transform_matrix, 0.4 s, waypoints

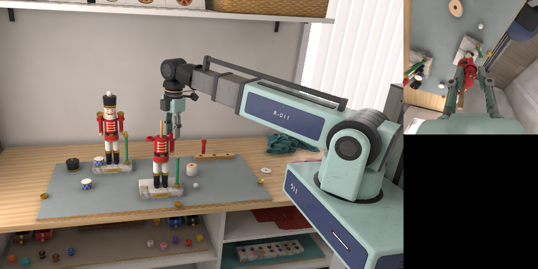R 417 -479 255, 0 0 -100, -49 87 0, 31. Base. Camera 585 594 705, -23 -89 -38, -97 23 6
matrix: -0.871 -0.491 0.002 0.417 -0.491 0.871 0.002 -0.479 -0.002 0.001 -1.000 0.255; gripper: 0.031
base: 0.000 0.000 0.000

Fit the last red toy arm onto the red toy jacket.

matrix: -0.871 -0.491 0.002 0.417 -0.491 0.871 0.002 -0.479 -0.003 0.001 -1.000 0.264; gripper: 0.033
